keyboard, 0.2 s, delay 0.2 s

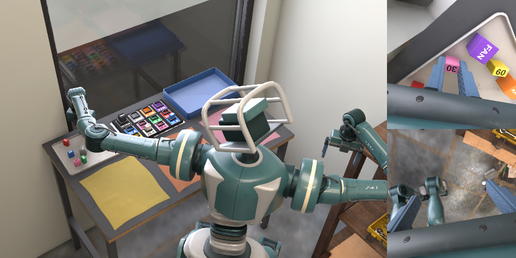R 606 1340 1222, 0 100 0, 95 0 -31, 110. L -430 1462 1455, 1 100 1, 97 -1 -25, 22. Base. Camera 1493, 2 70 71, 100 -3 0

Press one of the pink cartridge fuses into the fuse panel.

L> d1 r25 x22
